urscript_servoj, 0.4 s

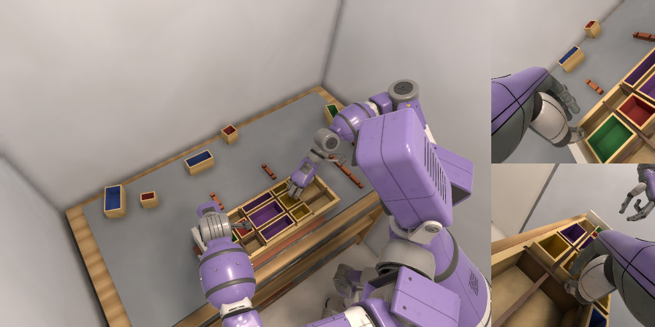R joints 129 73 -120 127 112 -27 -44, 396 -136 77, 9 21 -97, 25 94 22, 0, tips 17 45 121, 21 60 125, 4 56 122, -10 40 66. L joints 130 51 -96 98 95 -54 3, 569 140 185, 0 0 -100, -71 71 0, 20, tips 14 -29 124, 21 -66 126, 4 -62 126, -10 -40 66. Torso joints 392. Base. Camera 299 485 1104, 26 -52 -81, -90 -44 0
servoj([2.2515, 1.2811, -2.0971, 2.2210, 1.9494, -0.4726, -0.7694]) # right
rq_move(255) # right
set_thumb([0.017, 0.045, 0.121]) # right
set_index([0.021, 0.060, 0.125]) # right
set_middle([0.004, 0.056, 0.122]) # right
set_ring([-0.010, 0.040, 0.066]) # right
servoj([2.2682, 0.8836, -1.6821, 1.7147, 1.6622, -0.9467, 0.0522]) # left
rq_move(203) # left
set_thumb([0.014, -0.029, 0.124]) # left
set_index([0.021, -0.066, 0.126]) # left
set_middle([0.004, -0.062, 0.126]) # left
set_ring([-0.010, -0.040, 0.066]) # left
set_torso([0.392])
set_base([0.000, 0.000, 0.0000])

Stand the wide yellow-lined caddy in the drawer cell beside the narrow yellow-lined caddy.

servoj([2.2506, 1.2814, -2.0962, 2.2208, 1.9496, -0.4727, -0.7694]) # right
rq_move(241) # right
set_thumb([0.017, 0.040, 0.120]) # right
set_index([0.020, 0.063, 0.125]) # right
set_middle([0.004, 0.060, 0.122]) # right
rq_move(204) # left
